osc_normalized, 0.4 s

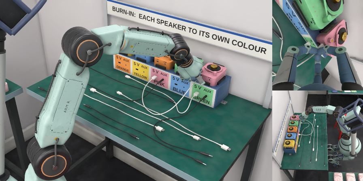R 609 -198 123, 62 -8 -78, 38 -84 39, 0, tips 0 -9 133, 5 4 132, -8 5 133. Base. Camera -481 -704 828, 67 50 -54, 60 -80 1

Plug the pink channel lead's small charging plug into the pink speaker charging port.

[-0.083, -0.002, 0.069, 0.000, 0.014, 0.000, 0.82, 0.000, -0.057, 0.016, 0.063, 0.034, 0.019, -0.063, 0.031, 0.021, -0.002, 0.000, -0.001]
